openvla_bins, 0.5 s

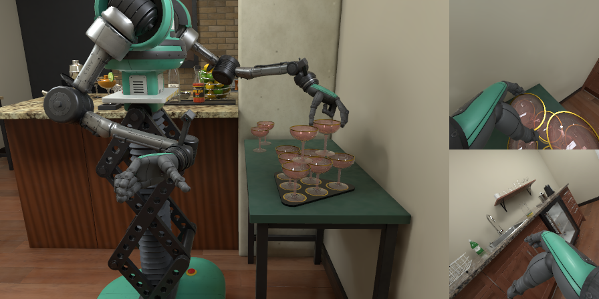R -133 71 647, 29 45 -84, -93 -6 -35, 96, tips 15 -12 123, 21 106 124, 4 106 125, -13 107 122, -28 104 102. L 333 -89 1107, -10 98 -17, -97 -6 23, 82, tips 15 1 125, 24 -96 125, 6 -97 126, -10 -43 56, -22 -42 51. Base. Camera 465, -1 -96 -28

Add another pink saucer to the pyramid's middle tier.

128 128 128 128 128 128 255 128 128 128 128 128 128 128 128 128 128 128 128 128 128 128 126 136 130 127 128 129 180 128 128 128 128 128 128 128 128 128 128 128 128 128 128 128 128 128 128
